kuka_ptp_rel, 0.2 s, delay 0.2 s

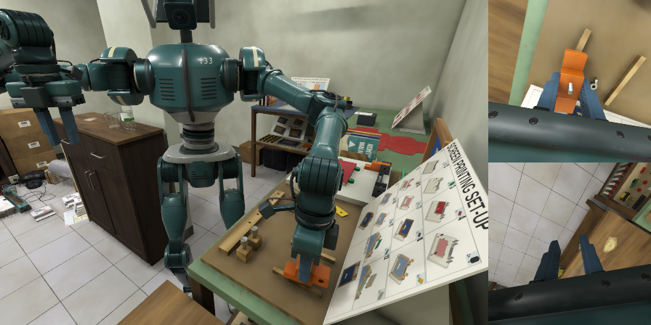R joints 95 63 -75 122 -78 105 -120, 368 -254 293, 1 0 -100, -1 100 0, 29. L joints 73 32 -82 62 -102 82 -91, 581 245 69, 1 0 -100, -86 52 -1, 29. Torso joints 474. Base. Camera 885 87 450, -90 10 -42, 12 99 -1

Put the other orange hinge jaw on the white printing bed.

R: PTP_REL {A1 0.01, A2 -0.05, A3 0.00, A4 -0.01, A5 0.00, A6 0.01, A7 0.04}
L: PTP_REL {A1 -1.24, A2 10.29, A3 0.60, A4 10.15, A5 0.88, A6 -0.27, A7 -1.41}
L: GRIP(1.0)
